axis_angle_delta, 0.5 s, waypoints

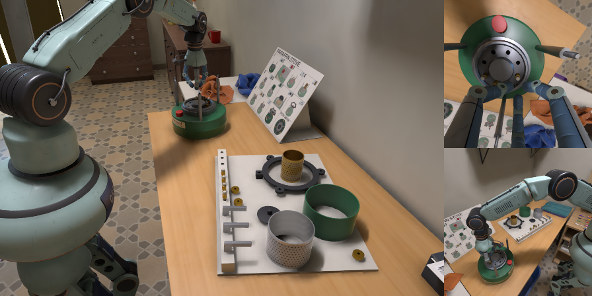R 441 500 177, -2 4 -100, 10 99 4, 19, tips 0 -18 145, 15 9 146, -15 9 146. Base. Camera 228 -729 644, 21 82 -53, 97 -26 -1

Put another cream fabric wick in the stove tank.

position: -0.1 -7.0 8.5; rotation: -0.05 0.02 -1.00 9.1; gripper: 2.2; thumb: 0.0 -0.2 0.2; index: 0.2 0.1 0.1; middle: -0.2 0.1 0.1
base: 0.0 0.0 0.0
